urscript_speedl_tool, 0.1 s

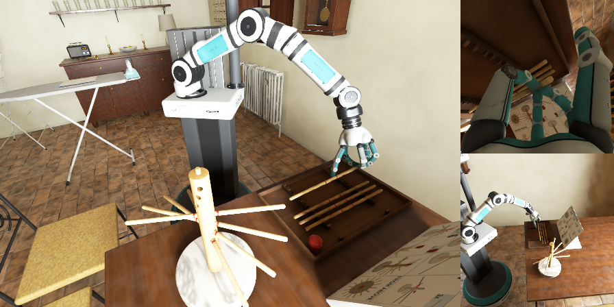R 430 505 633, 20 89 -41, 39 -46 -80, 5, tips 0 -10 131, 90 -29 145, 6 9 132, -6 9 132, -96 -31 141. Base. Camera 589, -4 55 84, 100 7 0

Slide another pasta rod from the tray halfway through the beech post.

speedl(in_tool([-0.002, 0.009, -0.007, 0.00, 0.00, 0.00]), a=5)
rq_move(255)
set_thumb([0.000, 0.000, 0.000])
set_index([0.000, 0.000, 0.000])
set_middle([0.000, 0.000, 0.000])
set_ring([0.000, 0.000, 0.000])
set_little([0.000, 0.000, 0.000])
set_base([0.000, 0.000, 0.00])
